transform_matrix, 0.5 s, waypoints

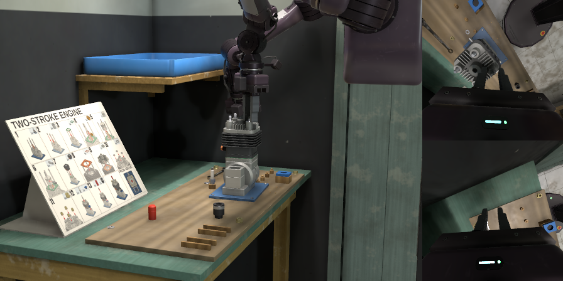R 515 -400 135, -9 -28 -96, -95 31 0, 22. L 411 -82 233, 1 0 -100, -74 67 0, 26. Base. Camera -92 1596 475, 34 -92 -17, -94 -35 0
right matrix: -0.296 -0.951 -0.094 0.515 -0.908 0.310 -0.281 -0.400 0.297 0.002 -0.955 0.135; gripper: 0.022
left matrix: -0.672 -0.740 0.005 0.411 -0.740 0.672 -0.001 -0.082 -0.003 -0.005 -1.000 0.233; gripper: 0.026
base: 0.000 0.000 0.000

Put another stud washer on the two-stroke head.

right matrix: -0.296 -0.951 -0.091 0.516 -0.907 0.309 -0.284 -0.400 0.298 -0.002 -0.954 0.134
left matrix: -0.664 -0.748 -0.002 0.413 -0.748 0.664 -0.001 -0.081 0.002 0.001 -1.000 0.249
base: 0.001 0.000 0.000
